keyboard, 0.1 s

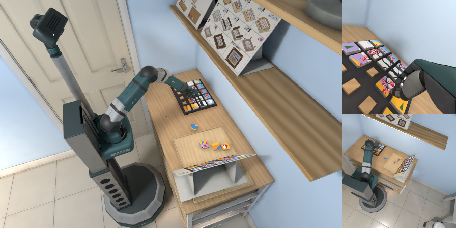R 105 1151 1143, -8 99 14, 88 0 48, 7, tips 15 31 124, 15 62 125, 6 44 74. Base. Camera 1227, -4 76 65, 100 6 0

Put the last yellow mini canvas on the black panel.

> d4 f1 s27 k1 e1 x1
